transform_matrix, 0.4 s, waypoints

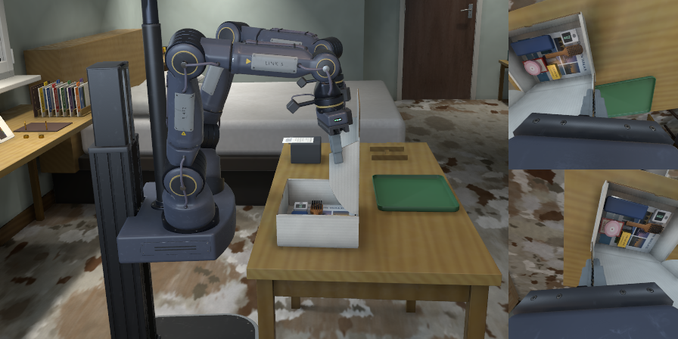R 444 -321 237, 14 2 -99, -14 99 0, 2. L 486 -24 237, 13 -6 -99, 41 91 0, 2. Base. Camera 256 -1703 643, -1 96 -30, 100 0 -4
right matrix: -0.980 -0.142 0.142 0.444 -0.141 0.990 0.019 -0.321 -0.143 -0.002 -0.990 0.237; gripper: 0.002
left matrix: -0.901 0.413 0.131 0.486 0.409 0.911 -0.057 -0.024 -0.143 0.002 -0.990 0.237; gripper: 0.002
base: 0.000 0.000 0.000

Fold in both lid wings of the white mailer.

right matrix: -0.978 0.152 0.141 0.443 0.150 0.988 -0.023 -0.304 -0.142 -0.001 -0.990 0.237; gripper: 0.000
left matrix: -0.982 0.129 0.141 0.482 0.128 0.992 -0.016 -0.039 -0.142 0.002 -0.990 0.238; gripper: 0.000
